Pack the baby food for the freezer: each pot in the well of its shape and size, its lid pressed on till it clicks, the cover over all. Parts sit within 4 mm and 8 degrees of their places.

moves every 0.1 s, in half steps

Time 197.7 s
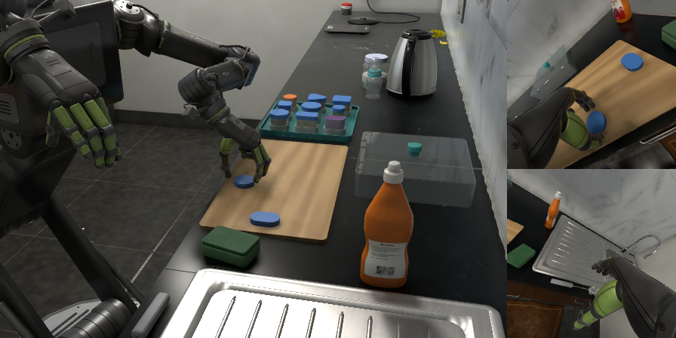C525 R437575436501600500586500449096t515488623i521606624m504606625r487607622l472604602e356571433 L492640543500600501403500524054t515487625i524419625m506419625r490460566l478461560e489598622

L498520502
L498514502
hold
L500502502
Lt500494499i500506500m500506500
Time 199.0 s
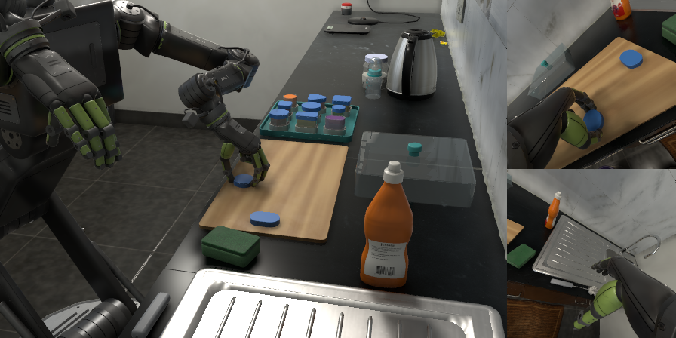C525 R438575436501600500586500449096t515488623i521606624m504606625r487607622l472604602e356571432 L492641543500600501403500524039t516479624i524427625m506424625r490460562l479460555e489598622

L509432535t501474493i498513498m500516496r500500497l500500498e506464529
L515434563t500479495i499509499m501512497l500500498e499456563
L520442582i499509498r500499497l500499498e488452587
L523454592l500499498e476448600
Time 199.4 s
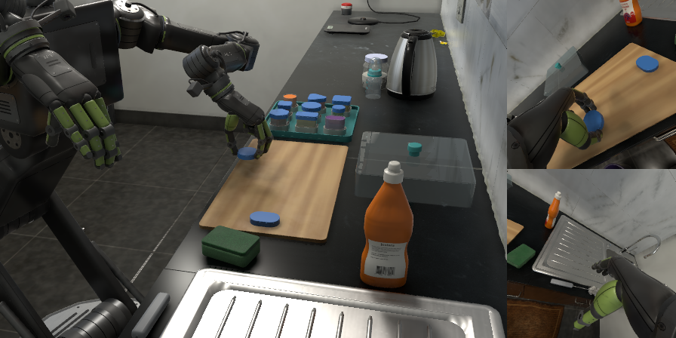C525 R437575436501600501586500449096t515488623i521606624m504606625r487607622l472604602e356571433 L495627554500600501403500524039t515480624i524427626m506424625r490459558l479460553e488589634

L524470600
L524484602r499499499l500499499
L524492602
L526496601
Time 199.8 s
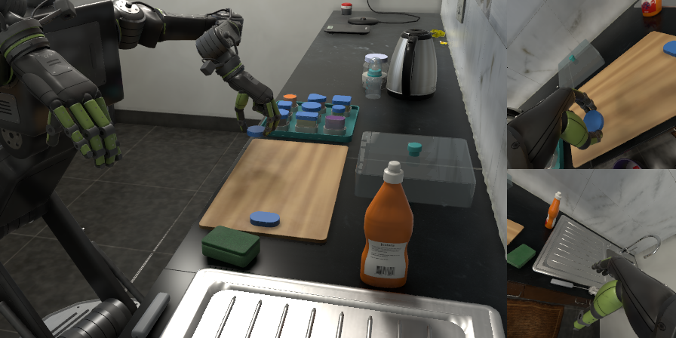C525 R438575436501600500586500449096t515488623i521606624m504606625r487607622l472604602e356571433 L500623575500600501403500524039t515480624i524428625m507424625r490458557l478458551e477578658

L527498603t502477494m499513496r500499499
L527498603t503473493i499511498m499515496
L524498602t503471491i499513497m499516495r500499499
L524498602t503469491i498513497m500517495
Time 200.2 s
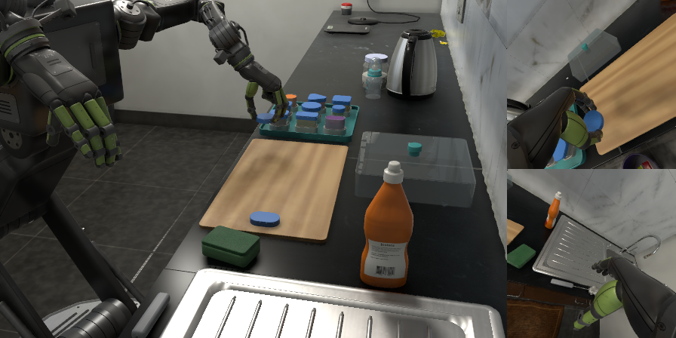C525 R438575436501600500586500449096t515488623i521606624m504606625r487607622l472604602e356571433 L506623597500600501403500524039t515480624i524428625m506425625r490457556l478458551e457564675

L526498601
L527498603t502470491e421450527
L524498602e432460518
L526498601
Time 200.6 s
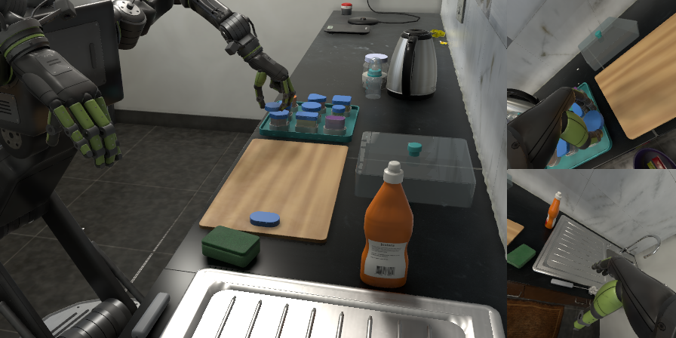C525 R437575436501600500586500449096t515488623i521606624m504606625r487607622l472604602e356571432 L511623617500600501403500524038t515480624i524428625m506425625r490457556l478458551e440553681

L526500601
L527498603
L526498601
L526498601e482488501
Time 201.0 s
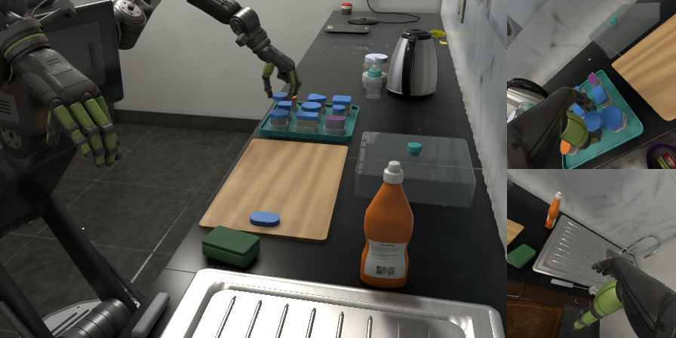C525 R437575436501600500586500449096t515488623i521606624m504606625r487607622l472604602e356571432 L517623641500600500403500524038t515480624i523428625m506425625r490457556l478458551e433546682

L527498603e486504504
L526498599e493514505
L522498586e495522507
L516502569502502500500e499526506
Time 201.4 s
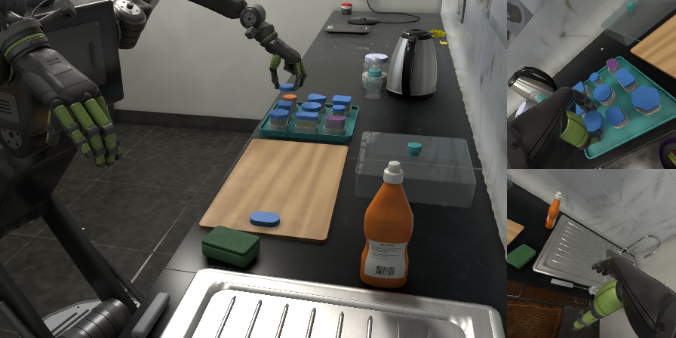C525 R438575437501600500586500449096t515488623i521606624m504606625r487607622l472604602e356571433 L523623662500600500403500524038t515480624i523428625m506425625r490457556l478458551e431548683

L511506547e503518504
L506510529e506512501
L504506514t501473492i499512497m500515495e504502499
Lt500479495i499509498m500513496e502502500
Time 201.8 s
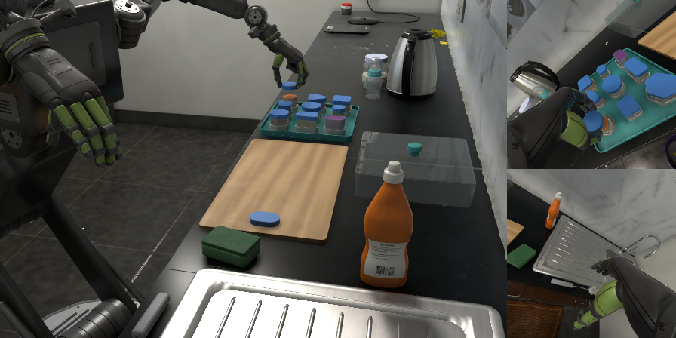C525 R438575437501600500586500449096t515488623i521606624m504606625r487607622l472604602e356571433 L524625670500600501403500525038t515480624i524428625m506425625r490457556l478458551e431551683

hold
Lt501479495
L498498498
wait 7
L502498498
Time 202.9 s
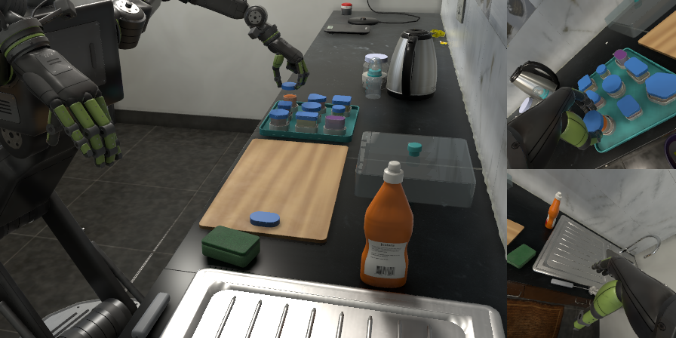C525 R438575437501600500586500449096t515488623i521606624m504606625r487607622l472604602e356571433 L524625670500600501403500525039t515480624i524428625m506425625r490457556l478458551e431551683

hold
hold
hold
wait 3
L500518500
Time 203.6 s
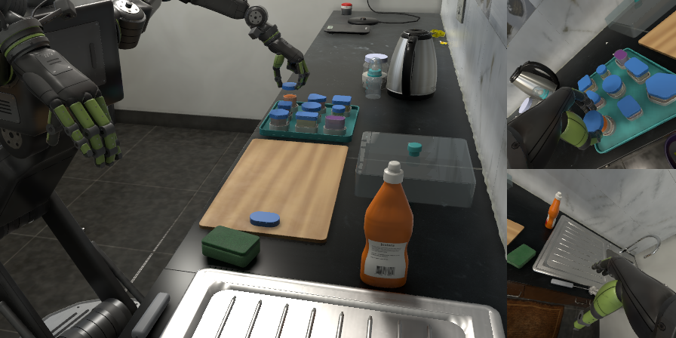C525 R438575437501600500586500449096t515488623i521606624m504606625r487607622l472604602e356571433 L525625670500600501403500525039t515480624i524428625m506425625r490457556l478458551e432551683

L502536500500500498500
L502532498
L500518498
L500510500
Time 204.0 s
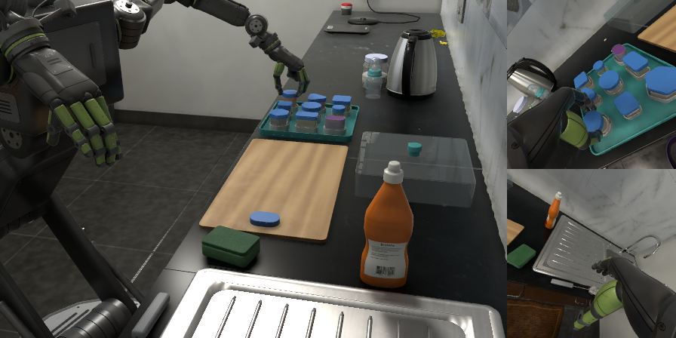C525 R438575437501600500586500449096t515488623i521606624m504606625r487607622l472604602e356571433 L525631670501600501403501525039t515480624i524428625m506425625r490457556l478458551e434553683

L500508498
L498504498
hold
hold
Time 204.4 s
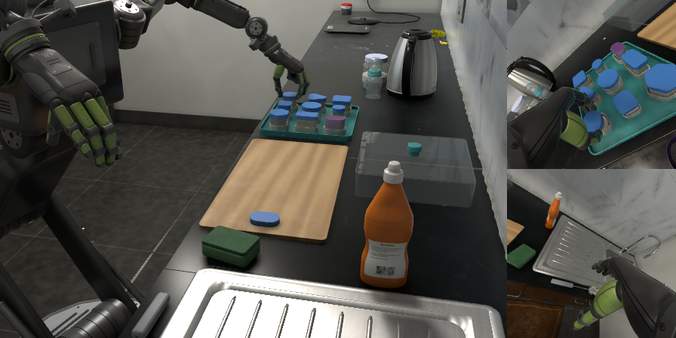C525 R438575437501600500586500449096t515488623i521606624m504606625r487607622l472604602e356571433 L525633670501600501403501525039t515480624i524428625m506425625r490457556l478458551e434553683

hold
L500506498
L500514498
L500518500
L498520500t503474493i499509498m500513496
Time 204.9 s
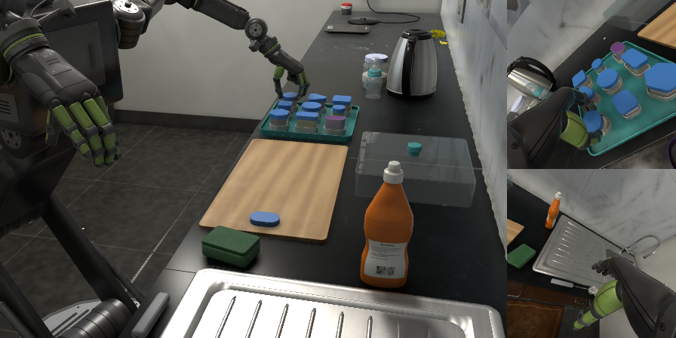C525 R437575436501600500586499449096t515488623i521606624m504606625r487607622l472604602e356571433 L525634670502600501403501525039t515481624i524428625m506425625r490457556l478458551e435554683

L498520500t503471492i498511498m500514496
Lt503468490i498512497m500516495
hold
hold
L498508500t501484497i499506499m500508498
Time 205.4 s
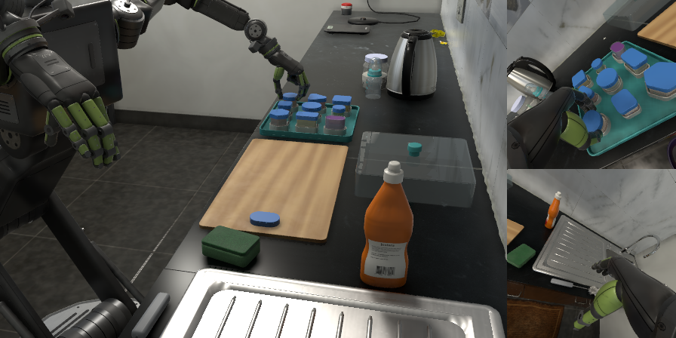C525 R437575436501600500586499449096t515488623i521606624m504606625r487607622l472604602e356571432 L525634670502600501403502525038t515480624i523428625m506425624r490457556l478458551e435554683

L498500500t500499500i500501500m500501500
L498500500t500502500i500498500m500499500
L498500500t500504500i500497500m500497500
Li500496500m500496500
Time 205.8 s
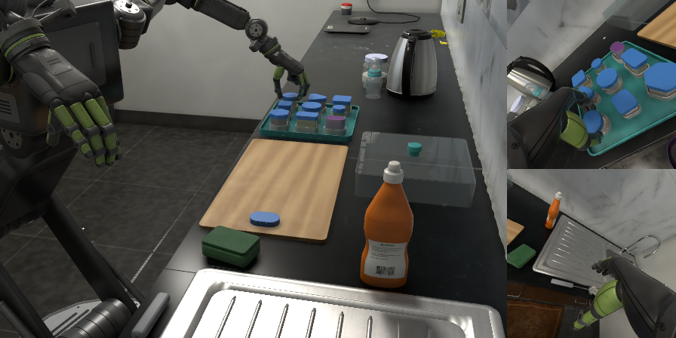C525 R438575437501600500586500449096t515488623i521606624m504606625r487607622l472604602e356571433 L525634670501600501403501525044t515483624i523426625m506423625r490457556l478458551e435554683

hold
Li500499500m500501500
L500492500t500501500i500498500m500501500r500502504l501502502
L500466500r500501504l500501503
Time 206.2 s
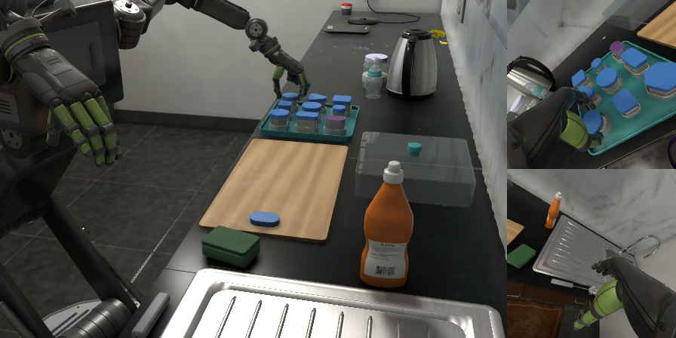C525 R438575437501600500586500449096t515488623i521606624m504606625r487607622l472604602e356571433 L525633670501600501403500525048t515485624i523423625m506421625r490459558l479459552e434554683

L499442492r500500505l500502506
L492444459r500501505
L487462423t500506500i500494500m501494500r500500504l500500503
L486480401t500509500i500490500m501491500r500500502l501500502
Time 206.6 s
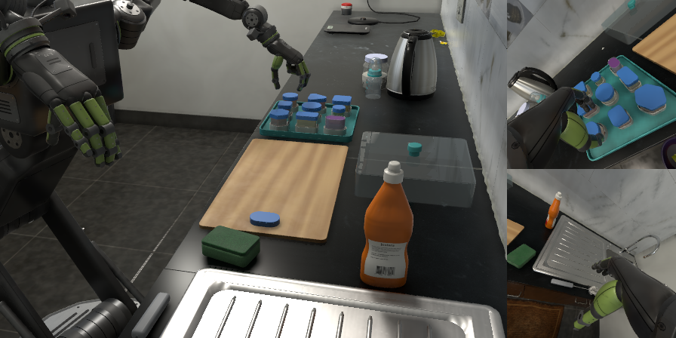C525 R437575437501600500586499449096t515488623i521606624m504606625r487607622l472604602e356571433 L524623659501600501403501525055t515488624i524418625m506418625r490459564l478460558e432549682

L487492393r500500502
L487498389
L485500391l500500501e528516498
L485500391r500501501e534532499
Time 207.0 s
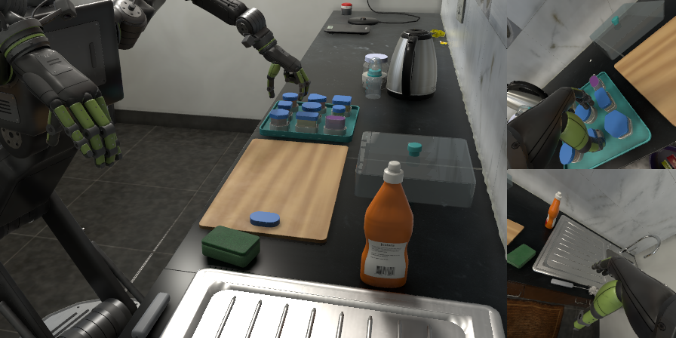C525 R438575436501600500586500449096t515488623i521606624m504606625r487607622l472604602e356571432 L521623636501600501403501525067t515494624i523412625m507413625r490459565l479461559e437548681

L487498393
L485498391
L485498391
L485498389
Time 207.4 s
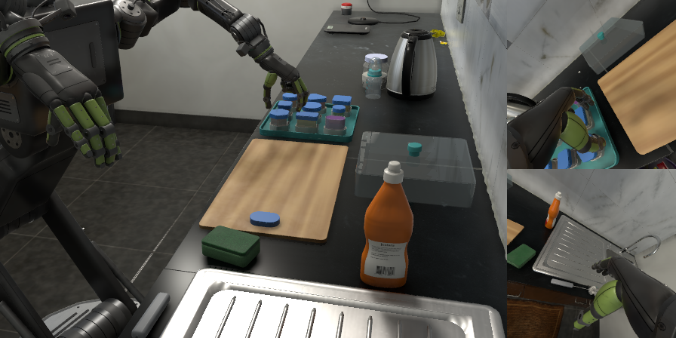C525 R437575436501600500586500449096t515488623i521606624m504606625r487607622l472604602e356571433 L518623612501600501403501525067t515494624i523412625m507413625r490460566l478461559e448556679

L485498389
L485498393
L485498393
L485498393
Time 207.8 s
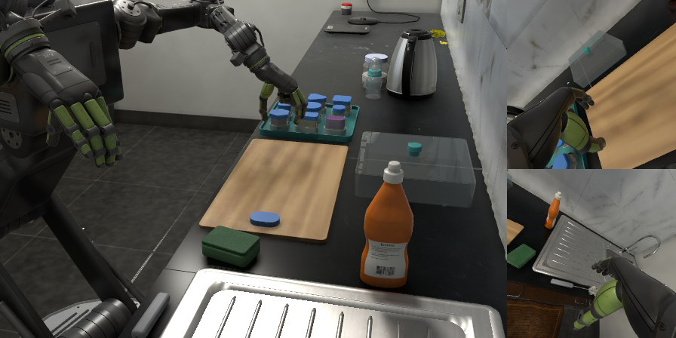C525 R438575436501600500586500449096t515488623i521606624m504606625r487607622l472604602e356571433 L515623589501600501403501524067t515494624i523412625m507413625r490460566l478461559e465570670

L485498391
L483500391500500502500
L483498391e570550397
L483498393e562540392
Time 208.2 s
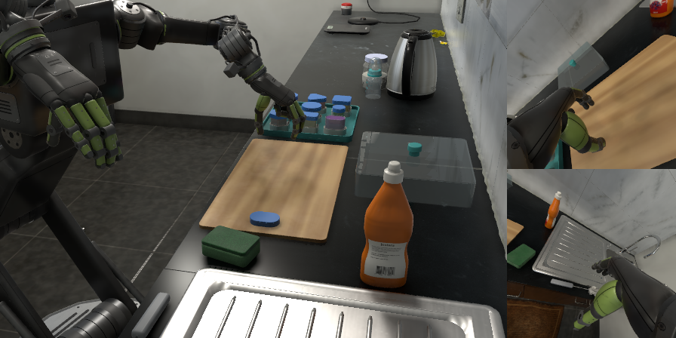C525 R438575436501600500586500449096t515488623i521606624m504606625r487607622l472604602e356571433 L512623565500600501403500524067t515494624i523412625m507413625r490460566l478461559e481584650

L485498391e553534386
L485498393
L483498393
L483498395
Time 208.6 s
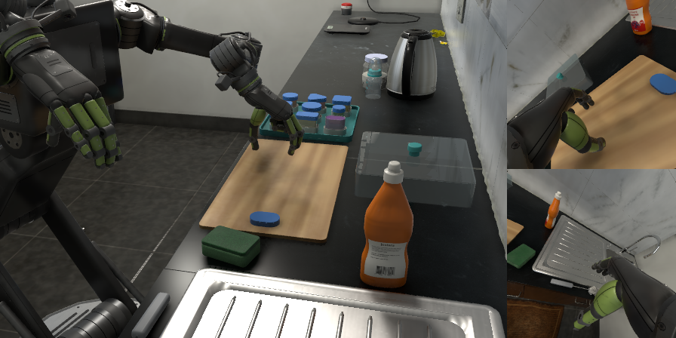C525 R438575436501600500586500449096t515488623i521606624m504606625r487607622l472604602e356571433 L509623542500600501403500524067t515494624i523412625m507413625r490460566l478461559e491590626

L483500393
L485500393
L485506395e499502393
L486520399e492502400
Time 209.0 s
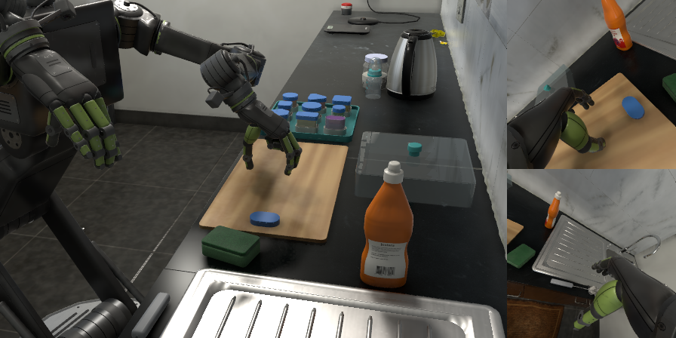C525 R437575436501600500586500449096t515488623i521606624m504606625r487607622l472604602e356570433 L506624518500600502403500524067t515494624i523412625m507413625r490460566l478461559e492592601

L485534407e484510411
L487538421e480514426
L491538439e480514442
L495532462e485512464
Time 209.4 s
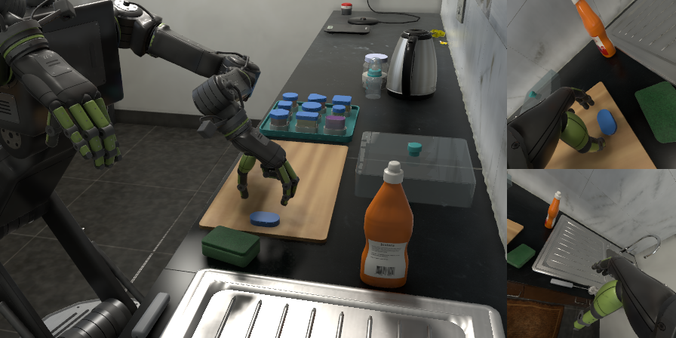C525 R437575436501600500586500449096t515488623i521606624m504606625r487607622l472604602e356570433 L504633502500600502403500524067t515494624i523412625m507413625r490460566l478461559e488594585

L497526478
L499514492
hold
hold
hold
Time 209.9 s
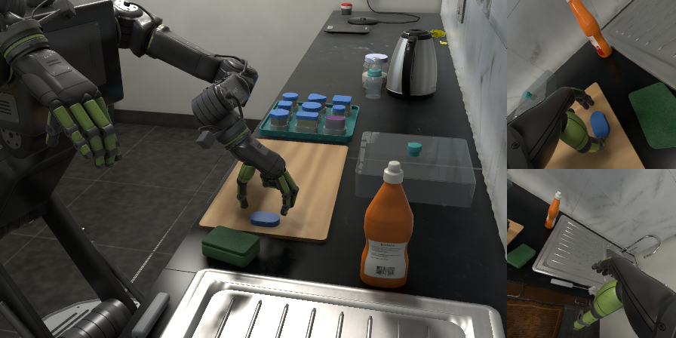C525 R437575436501600500586500450096t515488623i521606624m504606625r487607622l472604602e356570433 L504636500500600501403500525067t515494624i523412625m507413625r490460566l478461559e487596582

hold
L499498506
hold
hold
hold
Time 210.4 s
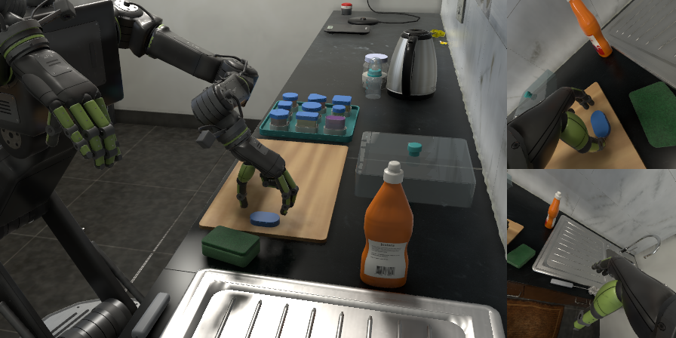C525 R437575436501600501586500449096t515488623i521606624m504606625r487607622l472604602e356570433 L504636501500600501403500525067t515494624i523412625m507413625r490460566l478461559e487596583

L499508504498498500500
L497518505
L499524504
L499524504500498500500
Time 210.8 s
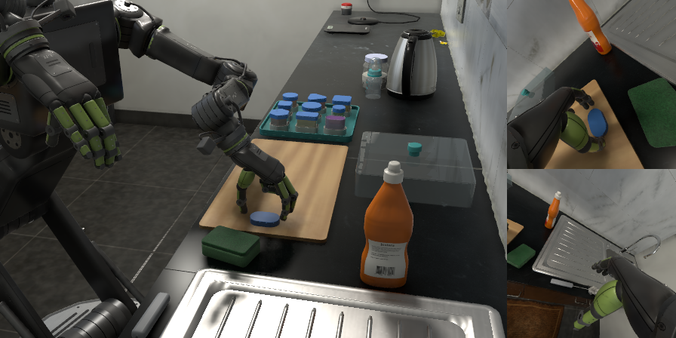C525 R437575436501600501586500449096t515488623i521606624m504606625r487607622l472604602e356570433 L503640501500600501403500524067t515494624i523412625m507413625r490460566l478461559e487598583

L498520502
L498512502
L500506502
hold
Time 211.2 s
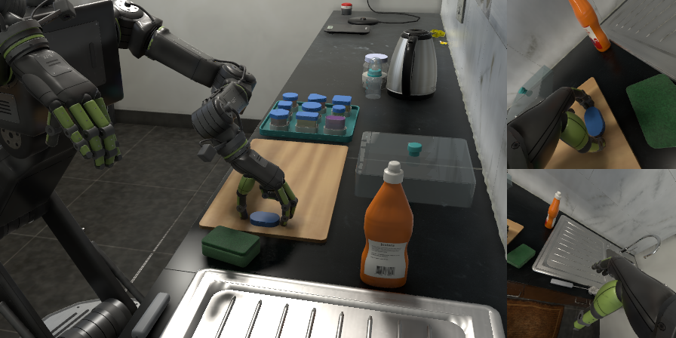C525 R437575436501600501586500449096t515488623i521606624m504606625r487607622l472604602e356570433 L503642501500600500403500523067t515494624i523412625m507413625r490460566l478461559e486600583

Lm500499501
Lt500493500i500508500m500506501
Lt501496500i500503500m500501500
Lt501487499i500507500m499507499r500499498l500500499
Lt502476497i499512499m499512498r500500497l501500497
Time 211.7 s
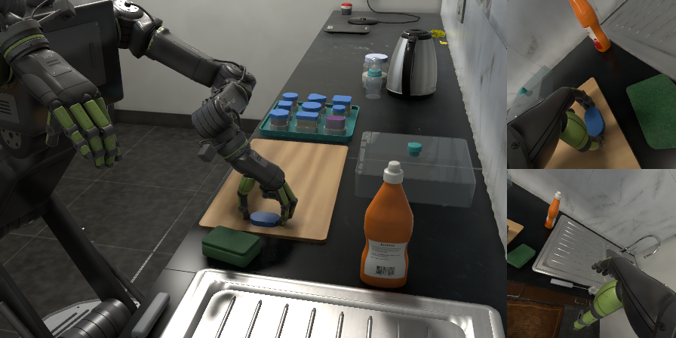C525 R437575436501600500586500449096t515488623i521606624m504606625r487607622l472604602e356570433 L504642501501600500403501523058t515489624i524417625m506416625r490460565l478461559e486600583

L499496504t502468493i499517498m499516497r500500497
L499472504t502470494r500500497l501499497
L503446510t502469493i499518498m500517497r500500497
L513432533r500500497l500500498e522468525
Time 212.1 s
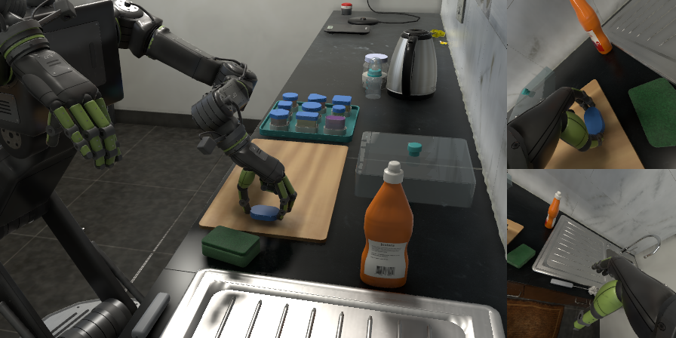C525 R438575436501600501586500449096t515488623i521606624m504606625r487607622l472604602e356570433 L504637502500600500403500523053t515486624i524419625m506418625r490460561l479460555e487598584

L523432561t502468493i498517498r500500497l500500498
L533440580
L537452590500502500500i498516498r500499497l500499498
L539470593
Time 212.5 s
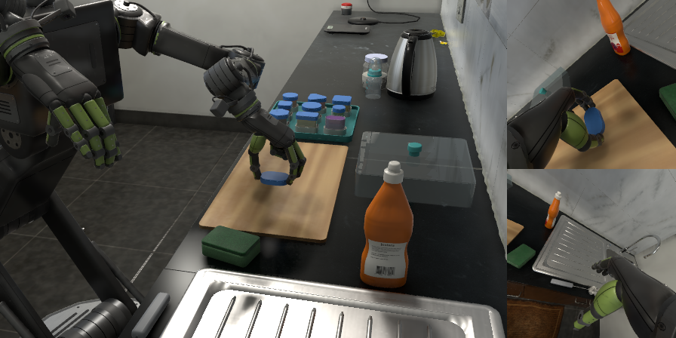C525 R438575436501600501586500449096t515488623i521606624m504606625r487607622l472604602e356571433 L510625517501600500403501523053t514487624i524420625m506418625r490460558l479460553e492592598

L540484595e509484594
L540494597t503467492r499499499l500499498
L540496599
L540498599500502502500
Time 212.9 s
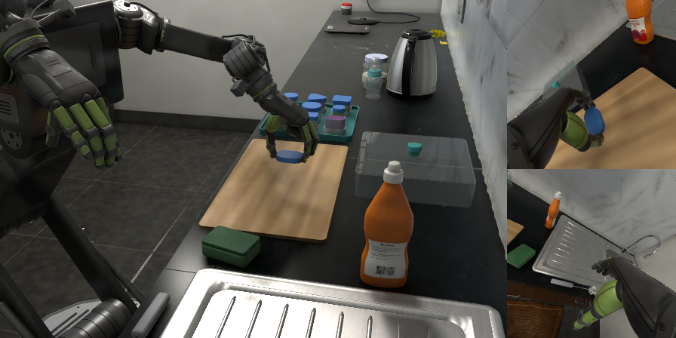C525 R437575436501600501586500449096t515488623i521606624m504606625r487607622l472604602e356571433 L519623537501600500403501524053t514487624i524420625m506418625r490458556l478458551e492590619

L540498599r500498499
L540498599
L540498599e472476587
L540498599e467470585
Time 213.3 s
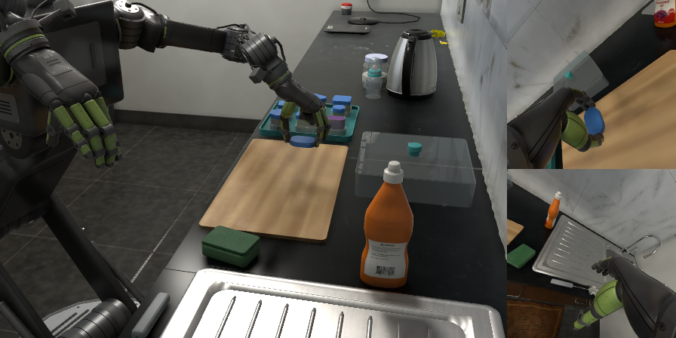C525 R438575436501600501586500449096t515488623i521606624m504606625r487607622l472604602e356571433 L527623558500600500403500525053t514486624i524420626m506418625r490457556l478458550e487586639

L538498598
L540498599
L540498597
L540498599
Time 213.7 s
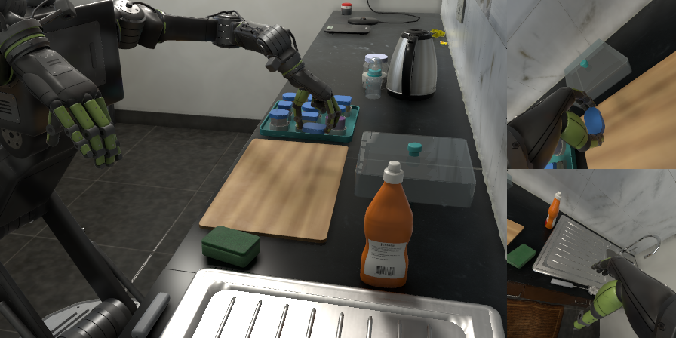C525 R438575436501600500586500449096t515488623i521606624m504606625r487607622l472604602e356571433 L536623579500600501403500525053t514486624i524420626m506418625r490457556l478458550e479580655

L540498597502502500500
L540498599
L540498597500500498500t504468492
L538498598
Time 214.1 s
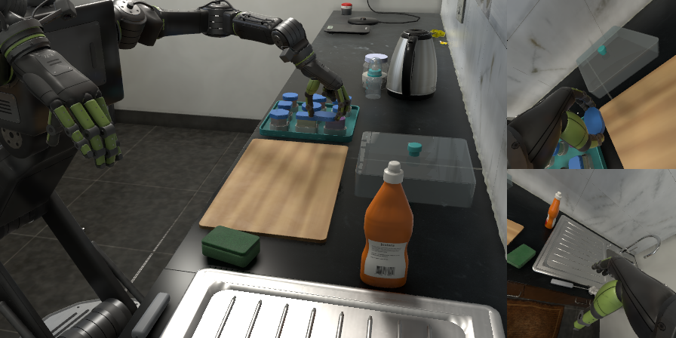C525 R438575436501600500586500449096t515488623i521606624m504606625r487607622l472604602e356571433 L545623601500600501403500526053t515486624i524419626m506418625r490457556l478458550e471575664

L538498596
L534498582
L527500565500502500500t502469493
L517506546
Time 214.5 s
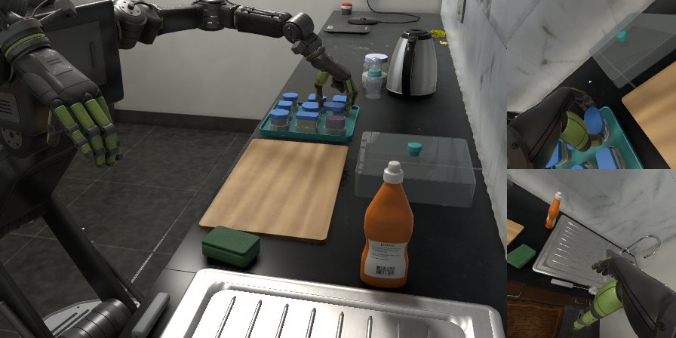C525 R438575436501600500586500449096t515488623i521606624m504606625r487607622l472604602e356571433 L553623618500600501403500526053t516486624i524419626m506418625r490457556l478458550e467572668

L508510531
L504506514
Lt501470494i498516498m501515497
hold
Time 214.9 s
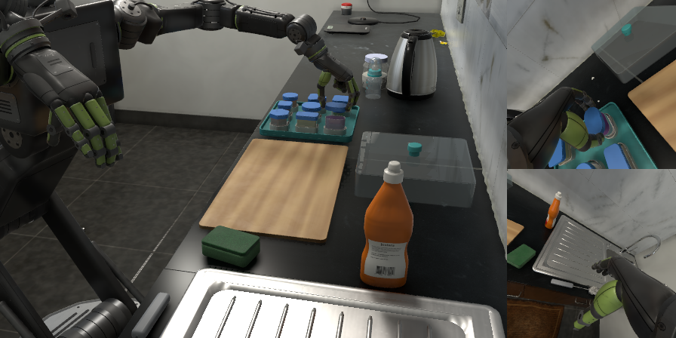C525 R438575436501600500586500449096t515488623i521606624m504606625r487607622l472604602e356571433 L554625622500600501404500526053t516486624i524419626m506418625r490457556l478458550e467571669

L496496501
hold
hold
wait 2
Lt504469493i498515498
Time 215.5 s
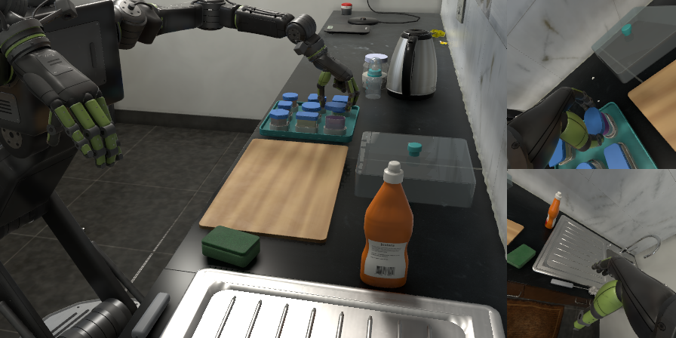C525 R438575436501600500586500449096t515488623i521606624m504606625r487607622l472604602e356571433 L554625622500600501404500526053t514487625i524420626m507418625r490457556l478458550e466571669

L498498498
L497498496
Lt503468492i498516497
L496496499
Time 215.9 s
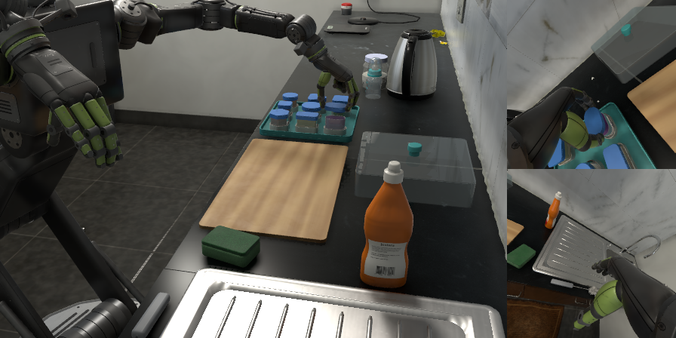C525 R438575436501600500586500449096t515488623i521606624m504606625r487607622l472604602e356571433 L554625622500600501404500526053t515487624i524420626m507418625r490457556l478458550e467571669

hold
Lm499516496
hold
hold
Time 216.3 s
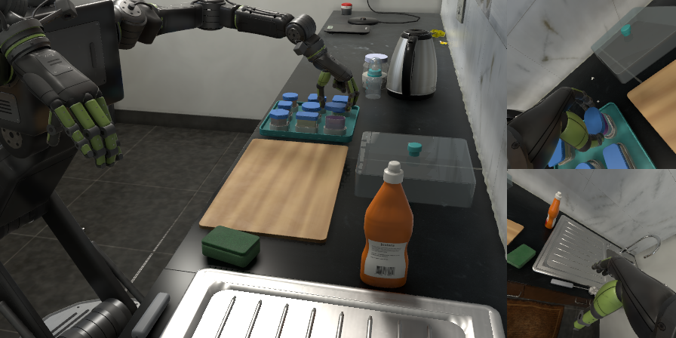C525 R438575436501600500586500449096t515488623i521606624m504606625r487607622l472604602e356571433 L554625622500600501404500526053t515486624i523419625m506418625r490457556l478458550e466571669

hold
hold
L500518502500496498500
L500536502500492498500
L498534502
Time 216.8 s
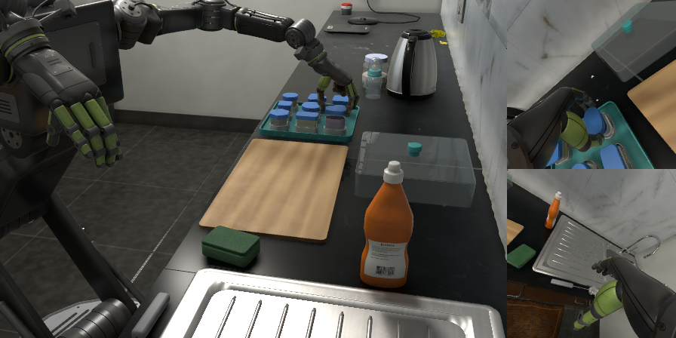C525 R438575436501600500586500449096t515488623i521606624m504606625r487607622l472604602e356571433 L554629622500600501403500524053t515486624i523419625m506418625r490457556l478458550e467572668

L498516500t502469493
L498508500
L498506500
L498504500
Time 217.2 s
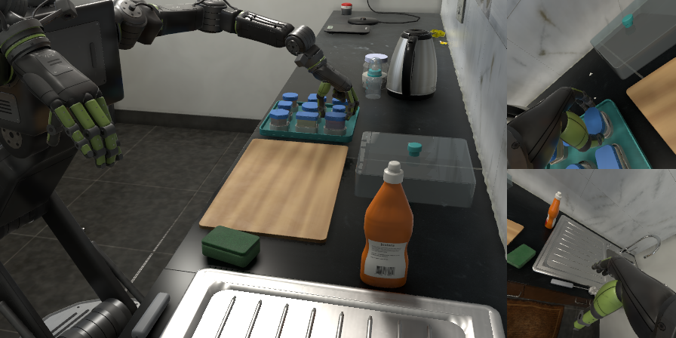C525 R438575436501600500586500449096t515488623i521606624m504606625r487607622l472604602e356571433 L554632622501600501403500523053t515487624i523420625m506418625r490457556l478458550e467573668

hold
hold
Lt502470494i499515498m500515497
L498498500
L498506500
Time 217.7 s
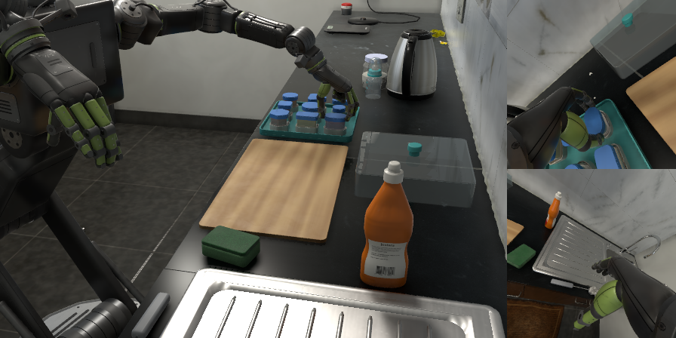C525 R438575436501600500586500449096t515488623i521606624m504606625r487607622l472604602e356571433 L554633622501600501403500523053t515487624i524420625m506418625r490457556l478458550e467573668

L496514501
L496518501
L496522501
Lt502468493i498516498
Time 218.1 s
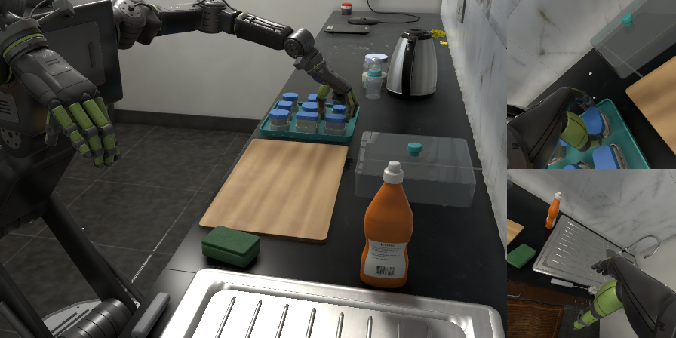C525 R437575436501600500586499449096t515488623i521606624m504606625r487607622l472604602e356571433 L554634622502600501403502523053t515487624i524420625m506418625r490457556l478458550e467573668

hold
hold
L498508502t501483498i499508499m500508499
L498500502t501500500i501500500m500501500
L498500502t500502500i500498500m500498500
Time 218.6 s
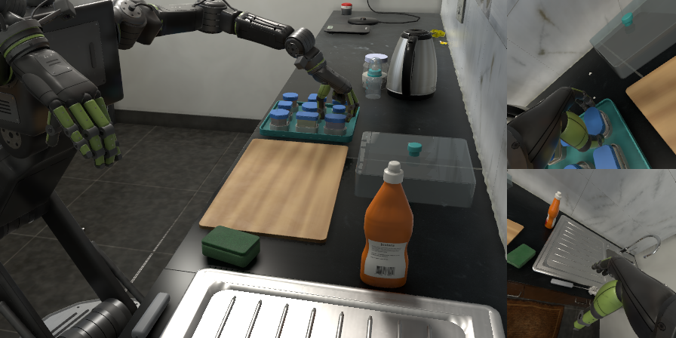C525 R438575436501600500586500449096t515488623i521606624m504606625r487607622l472604602e356571433 L554633622501600501403501523056t515489624i524419625m506418625r490457556l478458550e467573668

L496500501t500504500i500496500m500496500
Lt500506500i499494500m500494500r500501502l500501501
Lt500504500r500504504l501502505
Li500499500m501500500r500501505l500501504
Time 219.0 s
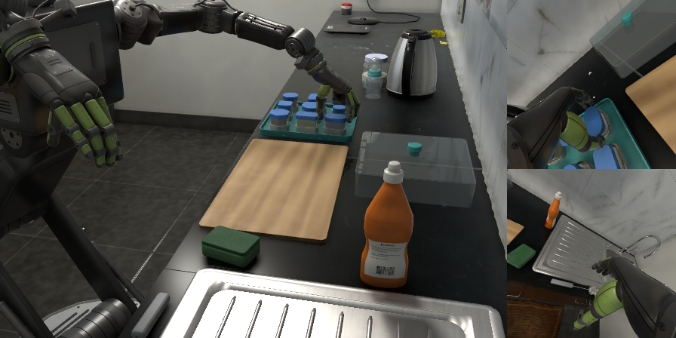C525 R438575436501600500586500449096t515488623i521606624m504606625r487607622l472604602e356571433 L554634622501600501403500523064t515491624i523413625m506412625r490459559l478460553e467573668

L498492500m500502500r500501503l501502504
L498466500r500499504l501501504
L499438496l501501504
L509430477r500499503
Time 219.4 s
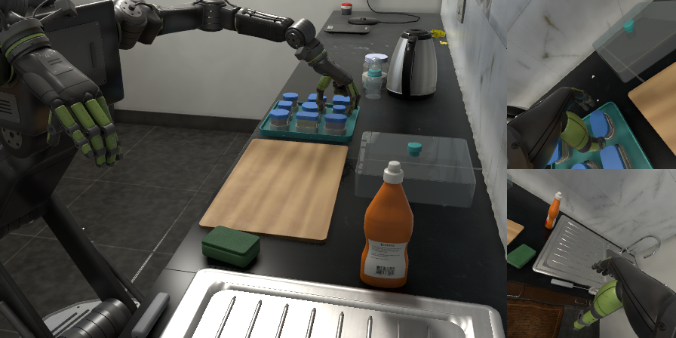C525 R438575436501600500586500449096t515488623i521606624m504606625r487607622l472604602e356571433 L554628622501600501403500523065t515493624i524414625m506414625r490459563l479461558e467572668

L519438451t500494500i500506500m500506500r500501503l500500502
L530464427t500488500i500512500m500512500e550520453
L538486414t500488500
L540496408500502500500t501491499i500504499m500504499r500500499l500500499
